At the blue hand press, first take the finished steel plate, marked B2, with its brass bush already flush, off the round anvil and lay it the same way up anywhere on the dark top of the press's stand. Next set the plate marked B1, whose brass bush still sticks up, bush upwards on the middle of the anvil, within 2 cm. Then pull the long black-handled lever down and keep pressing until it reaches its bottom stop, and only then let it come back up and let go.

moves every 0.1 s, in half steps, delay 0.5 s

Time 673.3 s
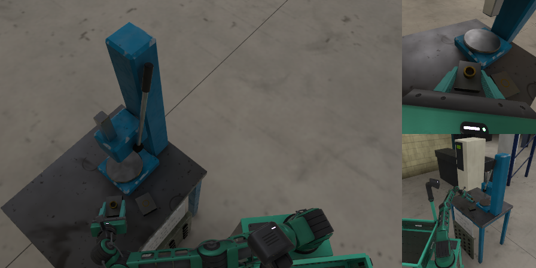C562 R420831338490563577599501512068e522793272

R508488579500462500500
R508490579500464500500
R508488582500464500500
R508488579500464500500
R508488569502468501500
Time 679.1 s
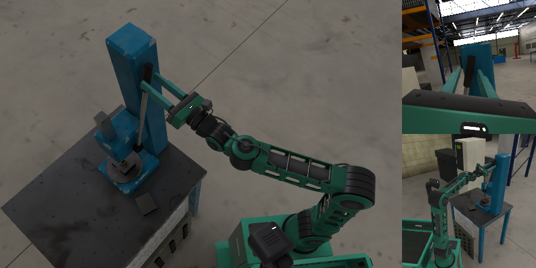C562 R467690396423485563557530577050e616702307

R500498497501500498460
R500498497500500500460
R498498496500500500470
R498498493
hold
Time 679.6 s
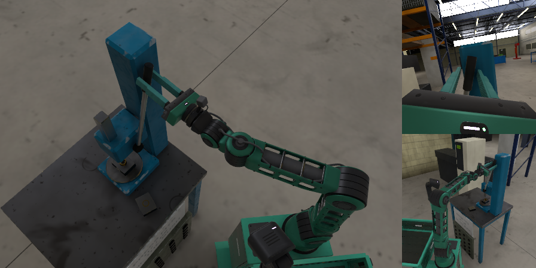C562 R465690398423485562557530577050e611703307

hold
hold
hold
hold
hold
hold
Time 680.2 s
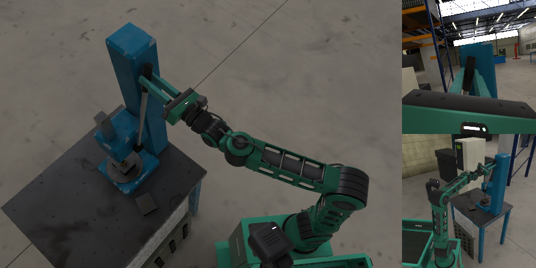C562 R465689398424485563557529577027e611703307

Re490502515
hold
hold
Re490502515
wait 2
Re492502519
hold
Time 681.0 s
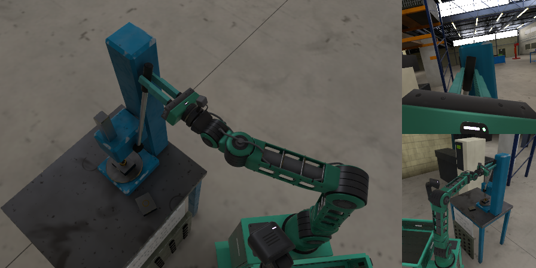C562 R465689398424485563557530576027e612703308

hold
Re493502518
hold
hold
R489496485504498498500e489504520
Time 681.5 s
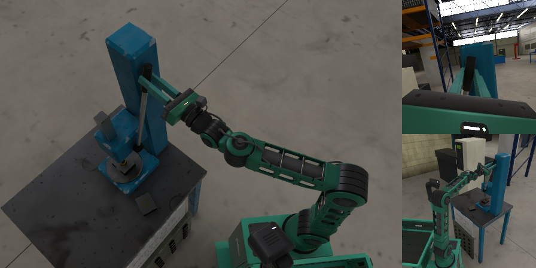C562 R465689398424485563557529577027e612703309

R479490472508498494500
R461486453516498487500
R444484433522498482500
R430486419525498479500
R423490411528498476500
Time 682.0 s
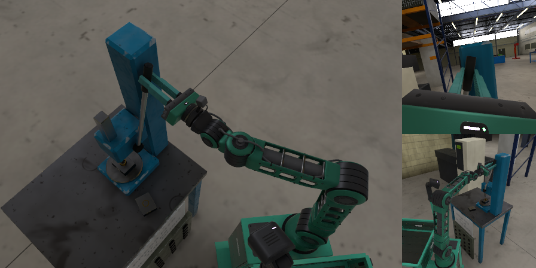C562 R465689398424485563557529576027e612703311

R421498407529496475500
R420506408529496475500
R423514411527496473500
R423522411527498473500
R425530412528498476500
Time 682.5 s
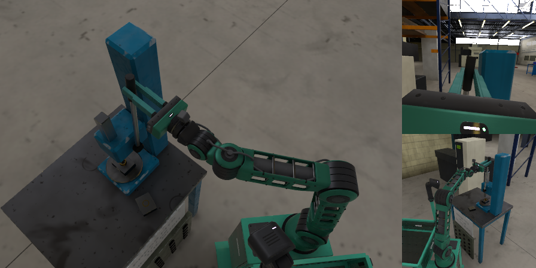C562 R452686383422485561561507579027e606704312

R423538411529496475500
R427546416529496475500
R430552419527498473500
R433560421527498473500
R435566425527498473500
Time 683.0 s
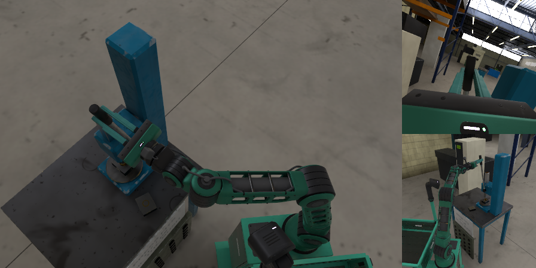C562 R433689361419488557558473577027e589709311

R439574429526498475500
R443578434526498475500
R447584438526498475500e450536498
R449592442527498473500
R455596447527500473500
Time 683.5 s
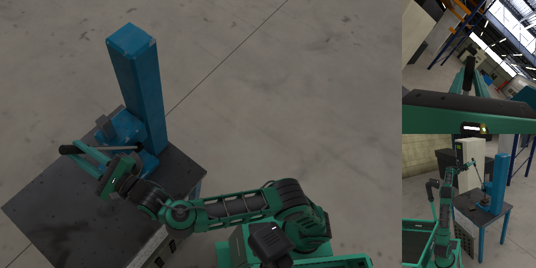C562 R415702340417492554548442565027e572717303

R459600453526500475500
R462604458527500473500
R468606463526500472500
R473608470524500474500
R478612477524500474500
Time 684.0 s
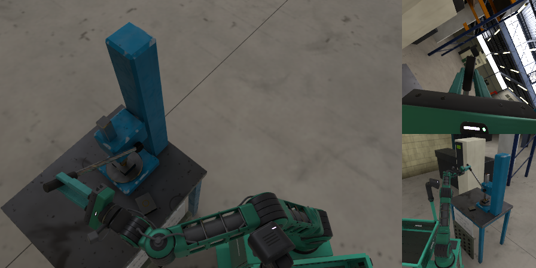C562 R401723324415496553533418547027e558727296

R482612480524500474500
R487604487523500475500
R492600494522500477500
R497600497522500477500
R500612500523500475500e479524513
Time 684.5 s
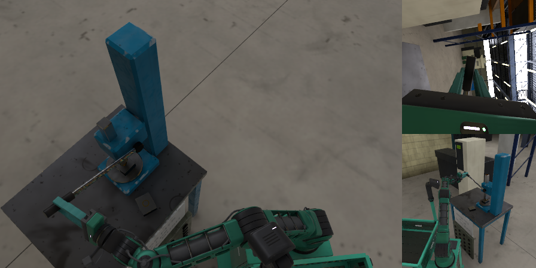C562 R393750314415502553513404523027e548737288

R503610505522502474500
R508608509522502474500
R511608515522502474500
R516606518520502472500
R519604524520502472500
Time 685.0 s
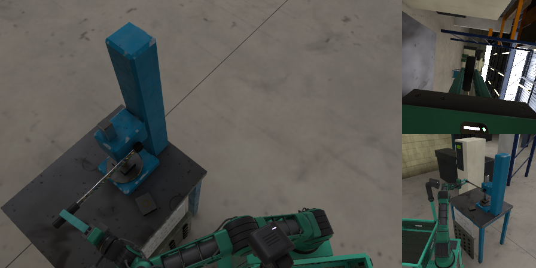C562 R391775312416505553495400501027e542745283

R521594525519504474500
R519578524515504479500
R518560520511504483500
R514550517507504485500
R513542516506504487500
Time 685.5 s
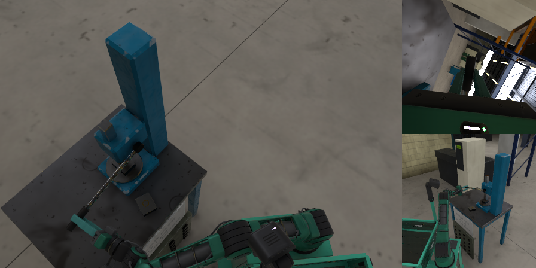C562 R394799314417508555478405480027e538751281

R513540516506504487500
R513540516507504488500
R513538516507504488500
R513538516506504487500
R513536516505504488500
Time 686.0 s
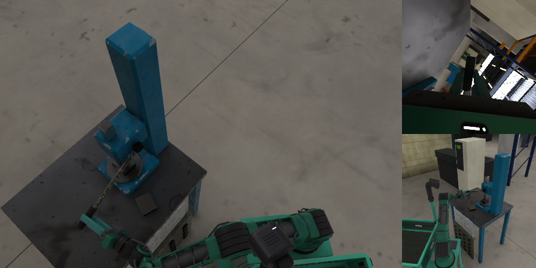C562 R397812319418510556468411468027e536754281

R513534516505504488500
hold
hold
R506518508496506492500
R498500499490504497500
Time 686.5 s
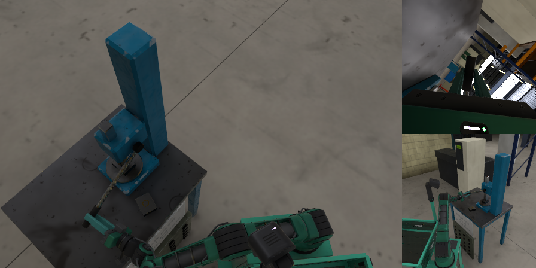C562 R399817321418510556464414463027e535756280

R487466487483504504500
R475430474476504514500
R471404469471502520500
R475398471472502521500
R478390477471500523500e514470530
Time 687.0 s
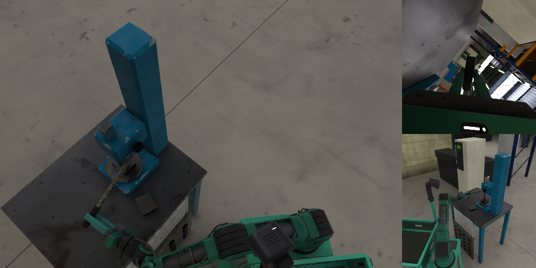C562 R399817321418510557464414464027e535756280

R482384480470500524500e516468534
R487384487470500524500
R492386494472500524500
R498384499472500524500
R503380505471500525500
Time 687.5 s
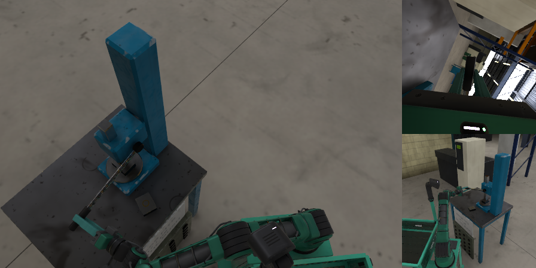C562 R393797314417510555478404484027e538752281

R508384512471500525500
R514388517472500524500
R519388524472500524500
R524390528472500524500
R529394534472500524500
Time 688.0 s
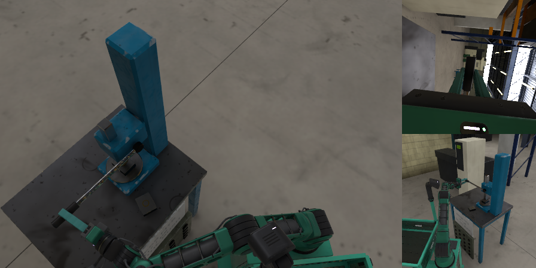C562 R391767312416506554500401510027e543744284

R534394541471500525500
R538400545472498524500
R543402551471500525500
R548410555472500524500
R551416560472500524500
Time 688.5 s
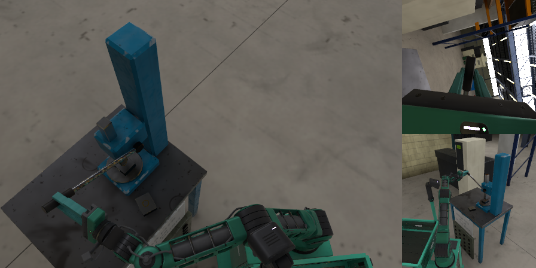C562 R396738317415500553521409535027e550735289

R557418566471500525500
R558428568472500524500
R562434572471500523500
R564442573471500523500
R566448578471500523500
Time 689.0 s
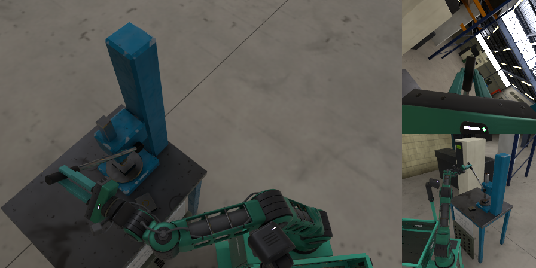C562 R407713330415495553540428557027e561725297

R569454580471500523500
R570464581471500523500
R570472581472500524500
R573478584471500523500
R575486585471500523500
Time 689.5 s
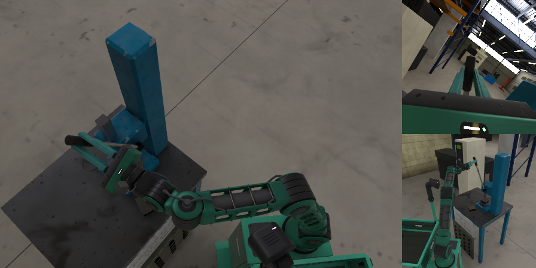C562 R423695348417490554553456573027e576715307

R575494585471500523500
R576502586471500523500
R570508581472500521500
R564514573475502521500
R549514556482502516500
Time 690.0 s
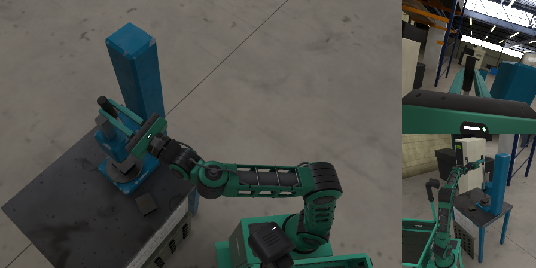C562 R441686370419486557559489580027e594707313

R537512541485500511500
R524510528489500507500
R518508520493500505525
R510504510496500502500
R503502503
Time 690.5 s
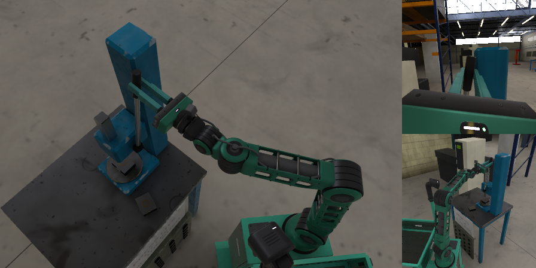C562 R459687391422484561558520579027e609703313

hold
hold
hold
hold
hold
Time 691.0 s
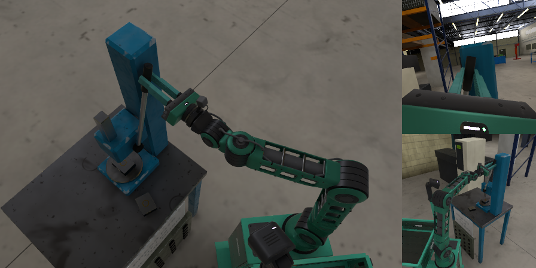C562 R465689398423484562557530577027e613703312

hold
hold
R498496496
hold
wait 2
R511500486
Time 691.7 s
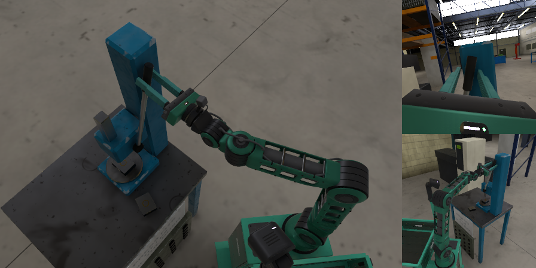C562 R465690398423485562557529577052e613703312

R526504475500500500540
R548506457500500500540
R560510446500500500540
R569508438500500500540
R564512441500500500540
R551510454500500500540
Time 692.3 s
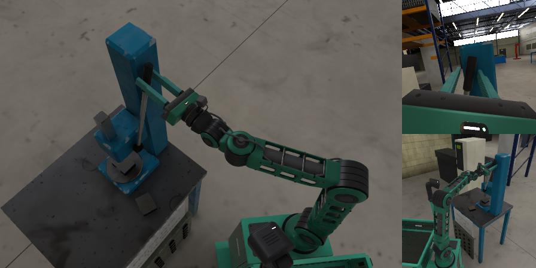C562 R465690397423485562557529577052e614703311

R536508465500500500536
R516504484
R504500493
hold
hold
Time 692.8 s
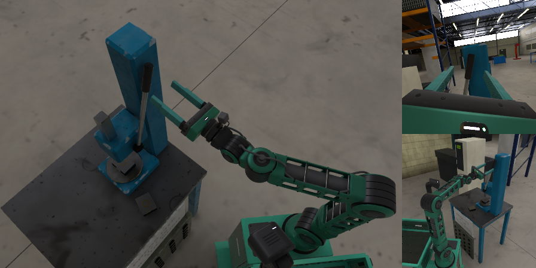C562 R481692385423484562556529577092e629701300

hold
hold
hold
hold
hold
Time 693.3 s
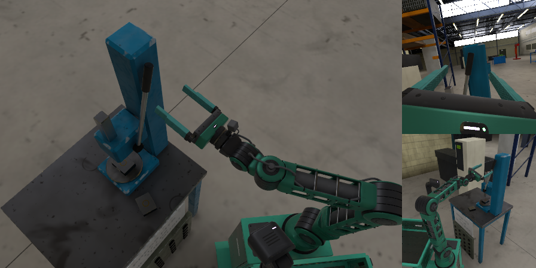C562 R486694381423484562556529577128e634702296

hold
hold
hold
hold
hold
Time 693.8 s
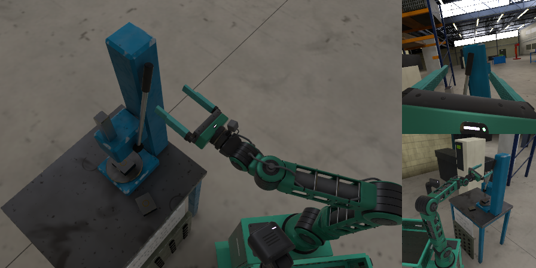C562 R486693381423484562556529577128e634702296

done
